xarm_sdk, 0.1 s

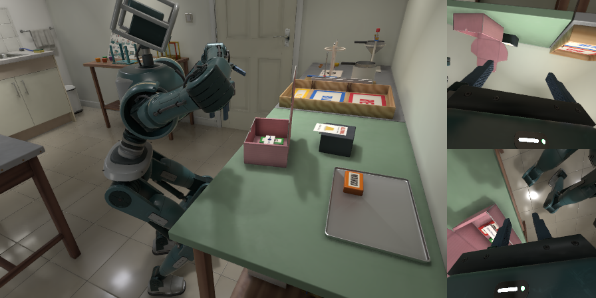R 268 -148 967, 0 -1 -100, -83 55 0, 44. L 391 330 984, 64 -70 -31, 74 67 1, 110. Base. Camera 225 -1018 1312, 5 87 -48, 100 -9 -5
right.set_servo_cartesian([267.9, -147.7, 966.7, -179.9, -0.6, -123.6])
right.set_gripper_position(343)
left.set_servo_cartesian([391.3, 329.7, 983.6, 177.9, 71.9, 130.1])
left.set_gripper_position(850)
base.move(0.0, 0.0, 0.0)

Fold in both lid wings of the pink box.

right.set_servo_cartesian([268.0, -147.6, 966.7, -179.9, -0.8, -123.6])
left.set_servo_cartesian([391.2, 329.9, 983.5, 177.9, 71.9, 130.2])
base.move(-0.3, 32.5, -4.2)
